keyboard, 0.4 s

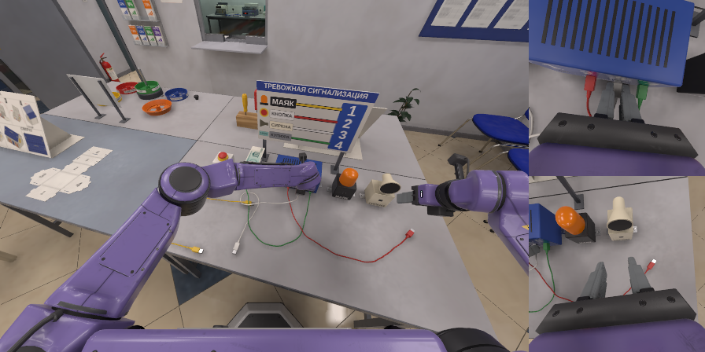R 436 441 296, 7 86 50, 99 0 -15, 40. L 150 582 454, 12 87 47, 97 0 -25, 15. Base. Head 0 49. Camera 1457, 0 75 66, 100 0 0

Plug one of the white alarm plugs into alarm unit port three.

L> d1 f1 w4 x15
